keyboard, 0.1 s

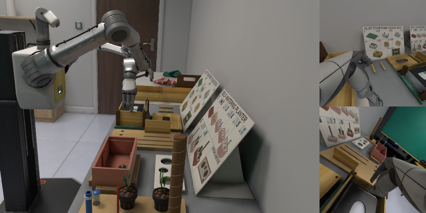R -117 428 1283, 3 100 -7, -2 -7 -100, 5, tips 16 35 135, 17 65 135, 7 47 80, -11 44 71. L -99 363 1713, -1 81 -58, -100 1 2, 104, tips 8 13 132, 25 -114 134, 7 -114 134, -11 -116 130. Base. Camera 539, 2 30 95, 100 -5 0

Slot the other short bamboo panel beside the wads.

R> d1 r11 s1 z2
